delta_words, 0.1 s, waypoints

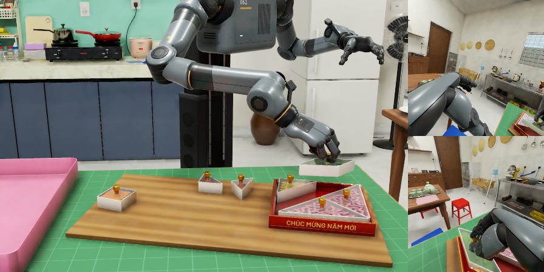R 310 374 1123, 44 82 37, 65 -1 -76, 7, tips 16 35 123, 25 59 125, 6 59 124, -14 43 57. L 520 187 1569, -27 55 -79, -84 27 47, 96, tips 17 13 122, 29 -106 123, 6 -107 125, -18 -107 121. Base. Camera 512, 0 28 96, 100 1 0

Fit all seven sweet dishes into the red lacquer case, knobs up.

R right 8 down 8 away 6 ccw 1 close 7t505532484i498479491m500486493r500499500 L right 0 B500500500
